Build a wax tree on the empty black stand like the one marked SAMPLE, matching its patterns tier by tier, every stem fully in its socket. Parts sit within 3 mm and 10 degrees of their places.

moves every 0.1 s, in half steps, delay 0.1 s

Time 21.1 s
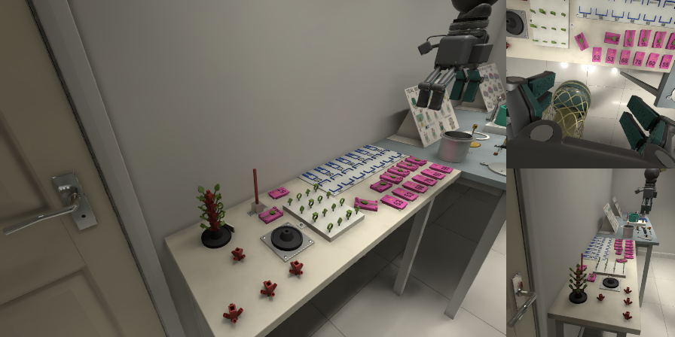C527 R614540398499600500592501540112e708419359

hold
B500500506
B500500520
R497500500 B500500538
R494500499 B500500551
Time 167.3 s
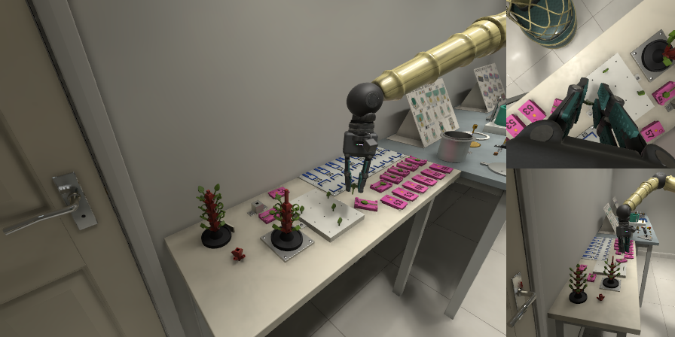C527 R566592399492598482409500542020e682493418

R474480501511586492500e462438478
R473480500510588490500e453440475
R471480501507590490500e443442472
R470480502505596487500e433446469
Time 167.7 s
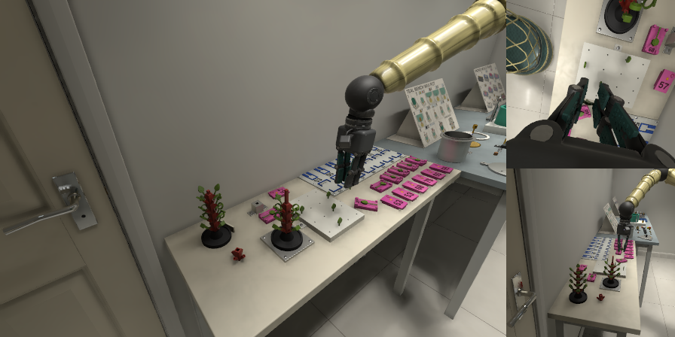C527 R561588399491600495454500589020e674480414

R468480501503602483500e428450465
R467482499501602484500e427458464
R464482498498604484500e431466466
R464484498494604485500e436476469
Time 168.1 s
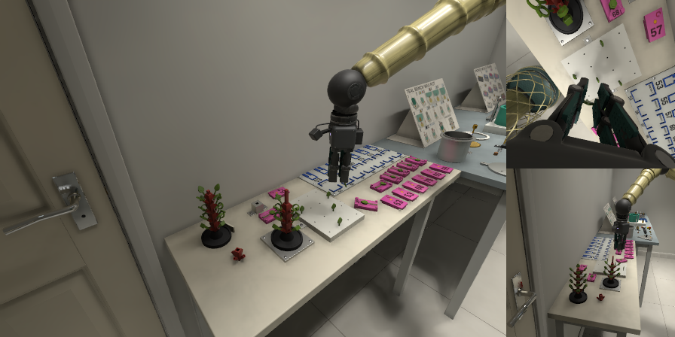C527 R554584399501600499529500596020e659470407

R465486496491604487500e447484474
R464488494490604490500e462490481
R464488494490604493500e470494485
R463490492487604495500e480494490
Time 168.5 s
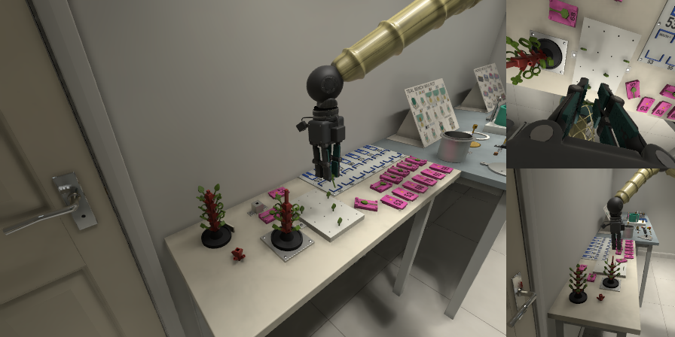C527 R545581398506599486593500537020e646465400

R461494491484604499500e489492491
R460496489485604503500e496486491
R462500488486602505500e501478487
R464502484486600508500e499468481
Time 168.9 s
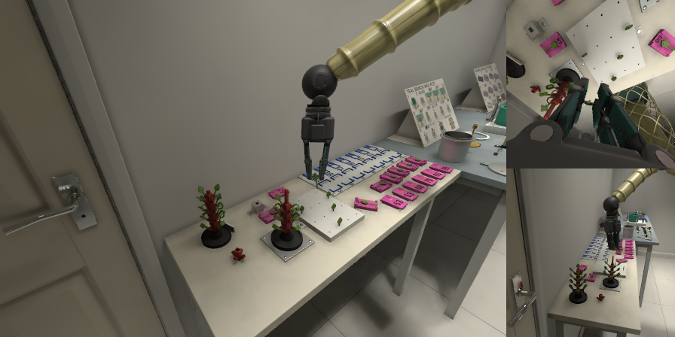C527 R537580396492597477595500468019e644463398

R466508483490594510500e492460471
R472514481494570509500
R480518480497536507500
R487520482500514503500
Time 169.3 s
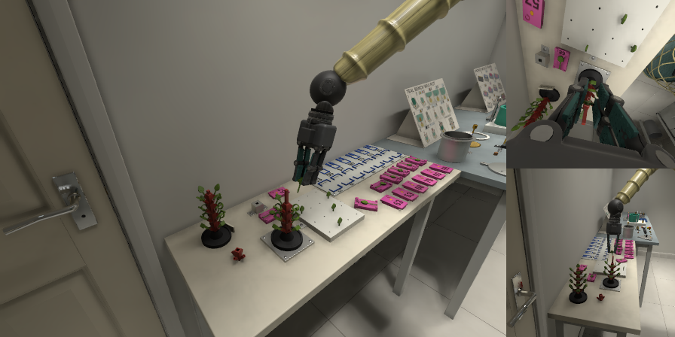C527 R530583392473594480559500419019e640456392

R491516484
R495510489
R498504494500500500500
R500502497
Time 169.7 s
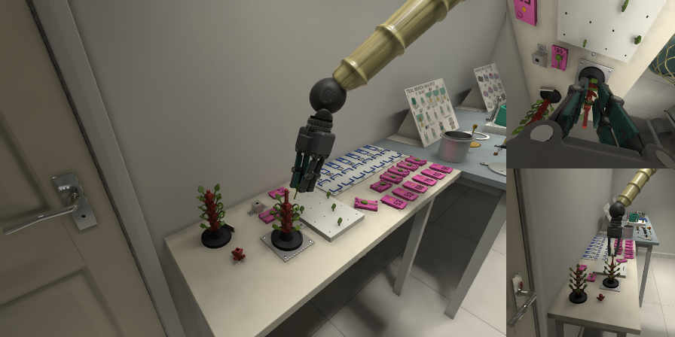C527 R528585390472594481557500418019e637456391

hold
hold
hold
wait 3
R500500497505506504500
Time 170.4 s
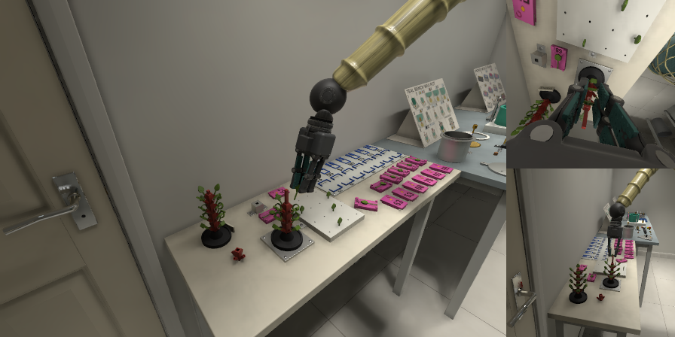C527 R528586390472594481557500418019e637456391

R501500492510510507500
R501502487516514508500
R502504486516516508500
R499504488512512506500
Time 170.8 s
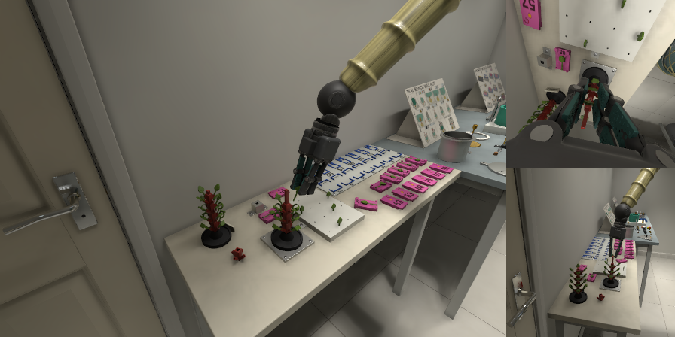C527 R528586388466594491550510414019e634450384

R499506491508506504500
R497508495
R494508495
R491510494
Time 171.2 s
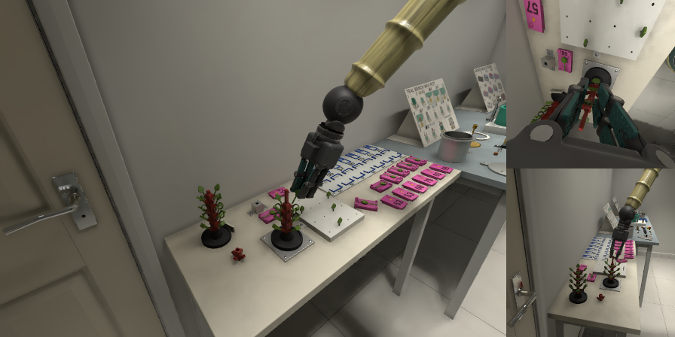C527 R528588387463593497546515413019e628445376

R493512493
R494510495
hold
hold
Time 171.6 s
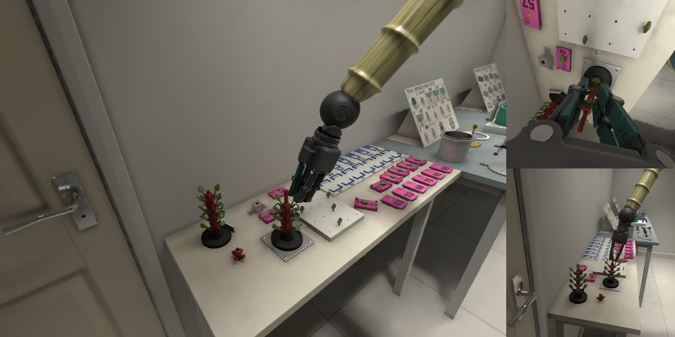C527 R526590386463593497546515413019e626446376

R500500500
hold
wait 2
R502500499502500499511
hold
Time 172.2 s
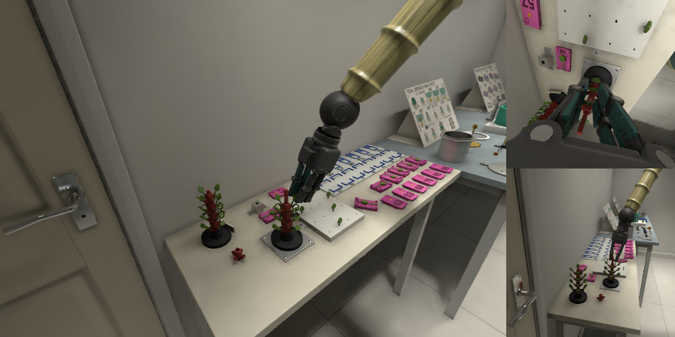C527 R526590386463593497546515413019e625446375

hold
hold
R500498500
R501494502
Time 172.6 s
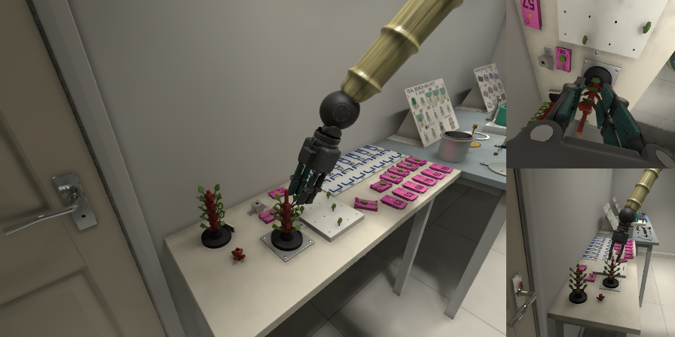C527 R527590386464593498546516413030e625446375

R507486503
R516472506e529484506
R515452507500498500500e542478507
R508434504500494500500e544472503
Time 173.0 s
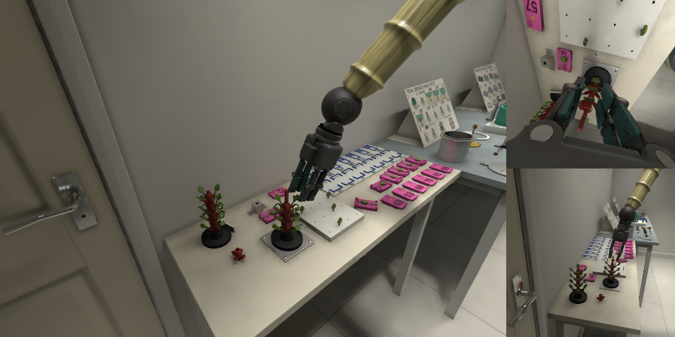C527 R528587386464593498546516413030e628444375

R485432493503478493500e527488507
R453440479507452485500e500516517
R430462471512430479500e465544520
R419484469518418477500e435560509
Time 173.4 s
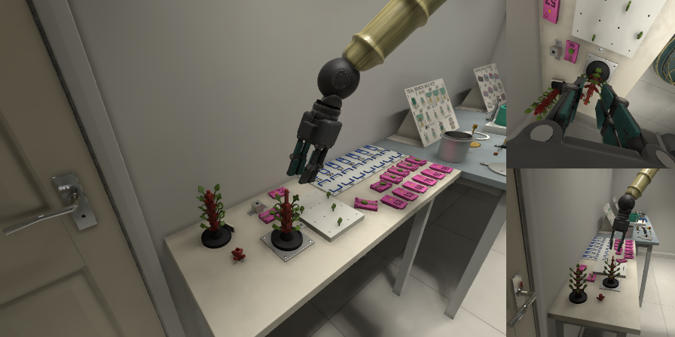C527 R525573384469595494563515424030e634442377

R417504466522412479500
R420518464524410483500
R423530464526410489500e412556470
R425542468530408493500e419554469
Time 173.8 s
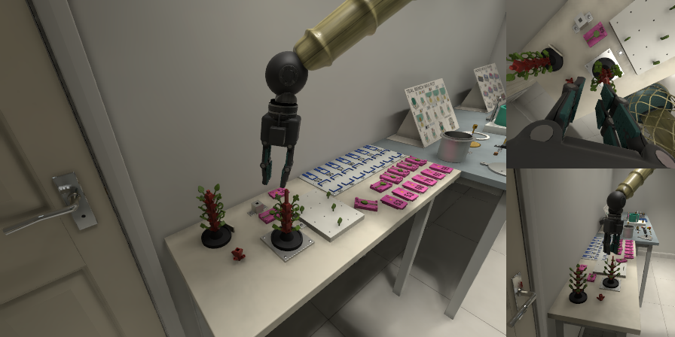C527 R508572378489599496598510480030e617455376

R429552472532408499500e432548470
R434560473531410505500e446540472
R441566473528412512500e460538482
R447570474526414516500e471538494
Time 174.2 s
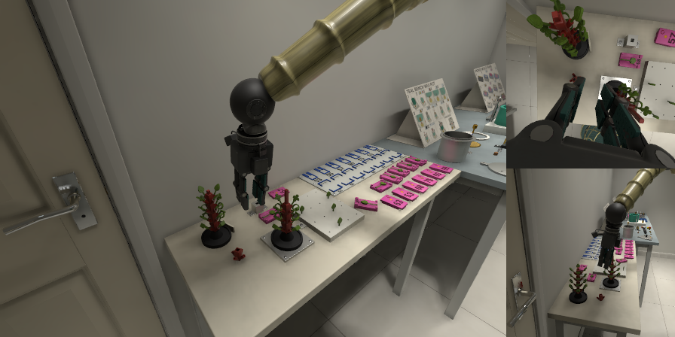C527 R490585371487598513583503556030e600468369

R456576477520428515500e476542500
R467578482512452513500e476544500
R479572488506474508500e477544499
R491558494
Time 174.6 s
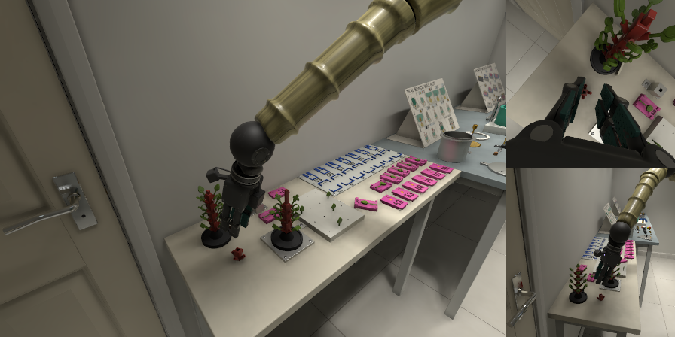C527 R482599367473595516550500586030e595476370

R498540497500498503500
R502522499
R503508500
hold
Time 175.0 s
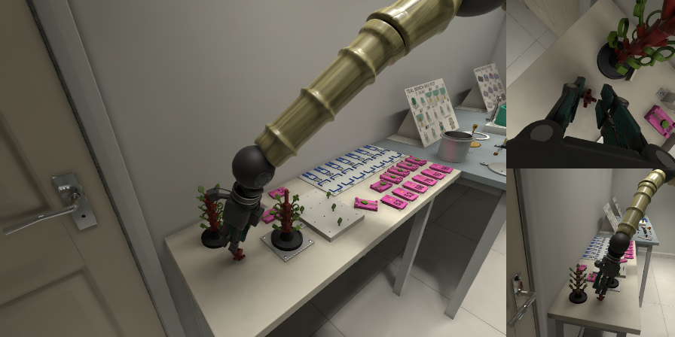C527 R480608367470594516546500589030e592482369

hold
hold
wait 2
R500508500
R500516500
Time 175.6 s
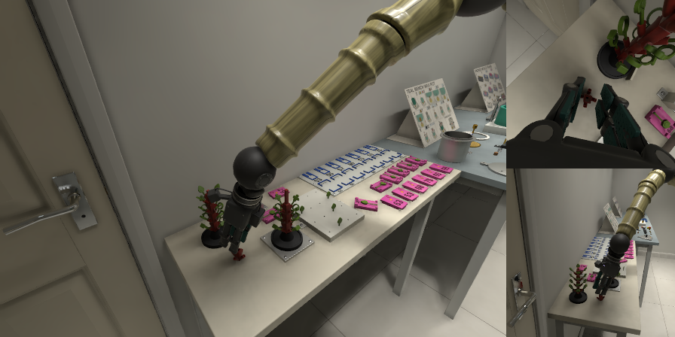C527 R481609367470594516547500589030e592482369

R500522500
R500524500
R500520500
R500512500
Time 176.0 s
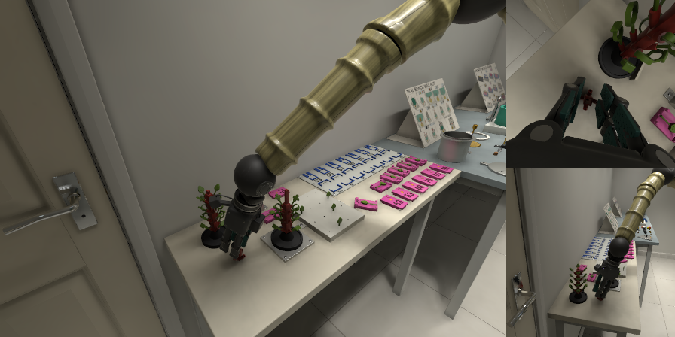C527 R481614367470594516546500589030e591484369

R500504500
R500500500501502502470
hold
R499500498500500500500
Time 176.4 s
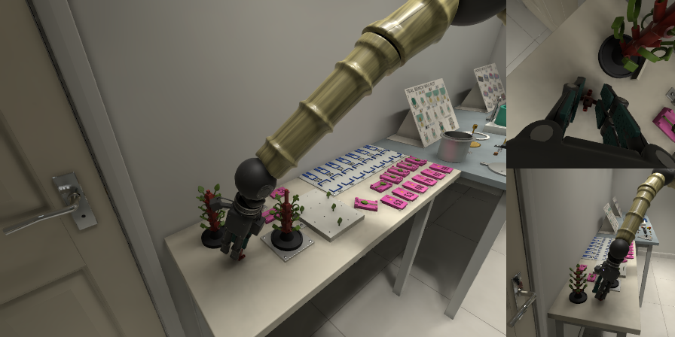C527 R480615367470594516547500588024e590485368

hold
R500500500
R500496500e505502507
R500488500
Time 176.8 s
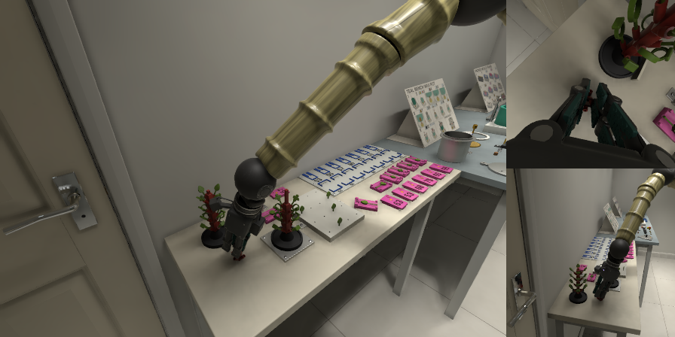C527 R480615367470594516547500588014e590485368

R500468500
R503446500500498500500
R510422503500490500500e536460523
R516402506500478500500e556454541
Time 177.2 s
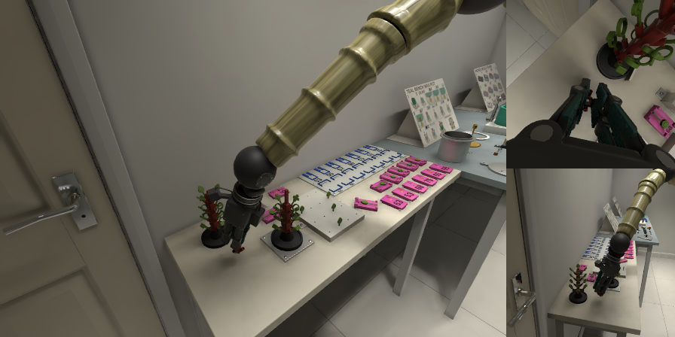C527 R481606367469594516546500589014e592481369

R525394511499456498500e578466564
R534390513499438498500e595484584
R540392515497428500500e604502593
R544396517497426500500e600518588
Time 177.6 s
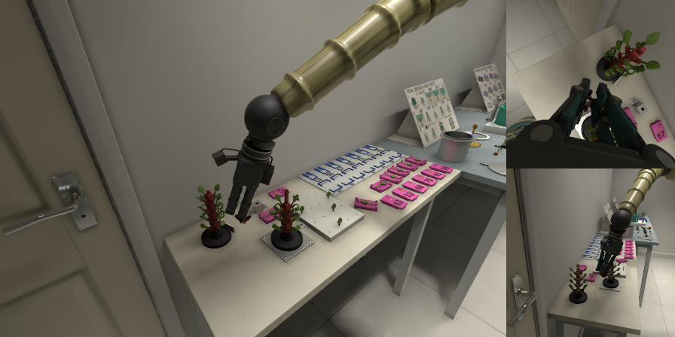C527 R487582369466594505511499599014e608473381

R555402522497426500500e598526582
R567412525499428498500e594530573
R581444531499438498500e590530564
R585480533499452498500e583530554
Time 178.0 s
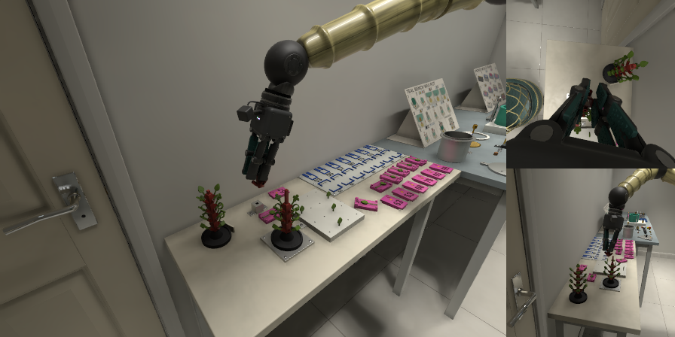C527 R500562373468594487458499591014e630476398

R561514523497472500500
R534536513
R514536502
R503520500
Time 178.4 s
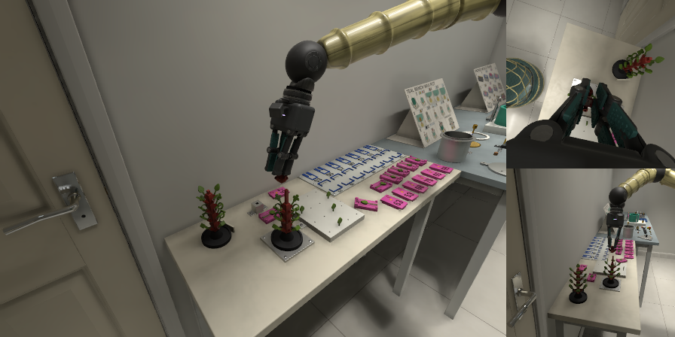C527 R512566378471594480443500582014e643482406

hold
hold
hold
R500500500
hold
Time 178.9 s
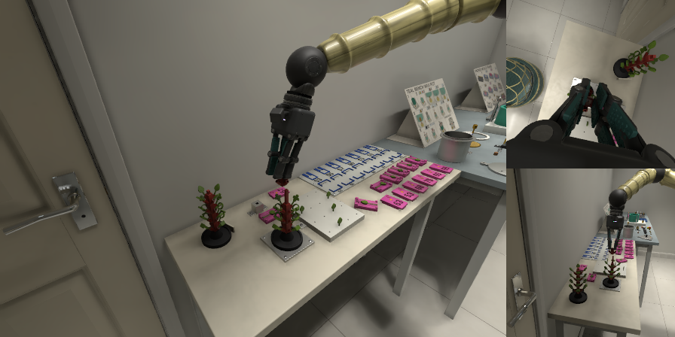C527 R512567378472594480443500582014e643482407

hold
R500500500500498500500
hold
hold
R506506498
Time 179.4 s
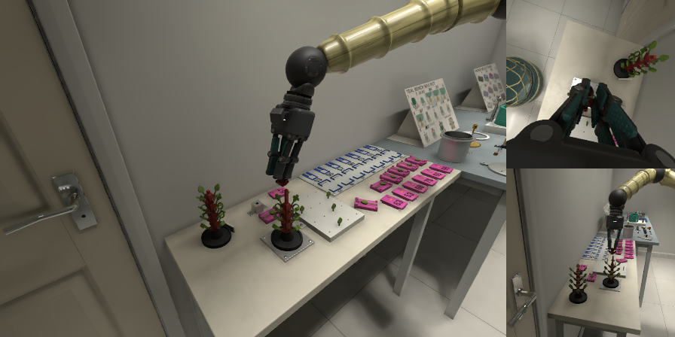C527 R512567378472594480443500582014e643483407

R513510498
R512510499502502499500
R506506498
R500504497
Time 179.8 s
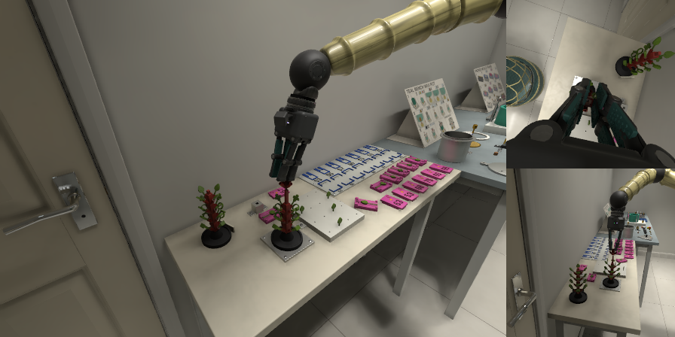C527 R514569378472594481443500582014e644482407

R499506498
R500510500
R500512500
R500510500
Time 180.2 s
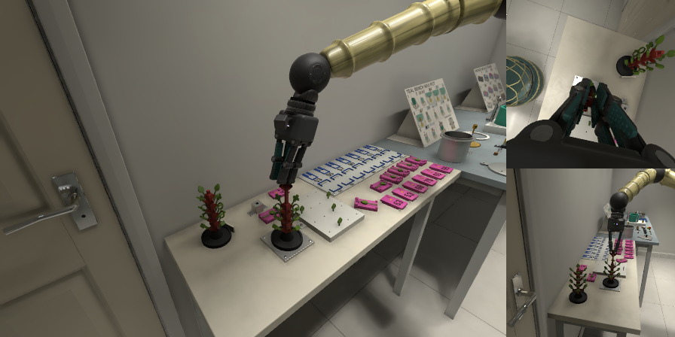C527 R514571378472594481443500582014e643483407

R500508500
hold
hold
hold
R500506500e501512504
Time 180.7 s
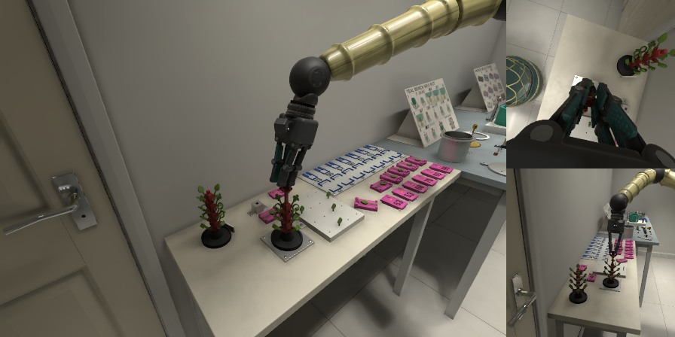C527 R514572378472594481443500582014e643483407

R500516500
R502526499
R500530497
R499530498
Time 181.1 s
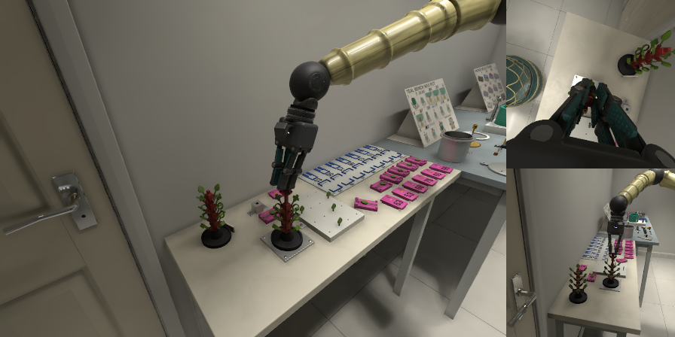C527 R514575378472594481443500582014e643486408

R500524500
R500514500
R500506500500500500516
hold
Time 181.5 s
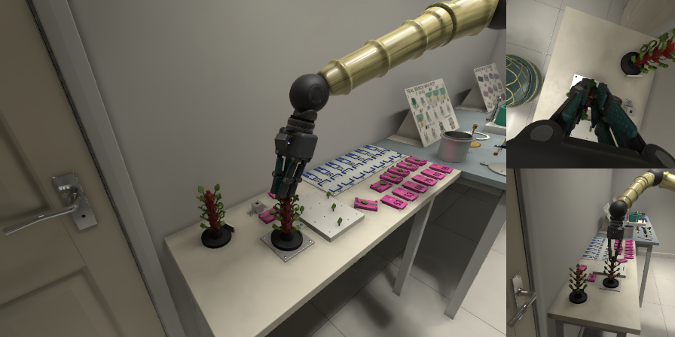C527 R514581378472594481443500582014e642488408

hold
hold
hold
hold
R502498499
